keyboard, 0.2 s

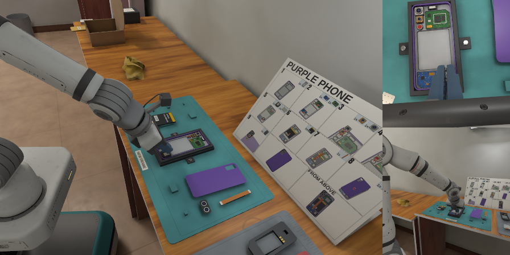R -37 472 453, 49 84 24, 43 0 -90, 2. Base. Camera 513, 4 66 75, 100 -6 0

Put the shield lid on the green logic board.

> a1 r3 w1 z4
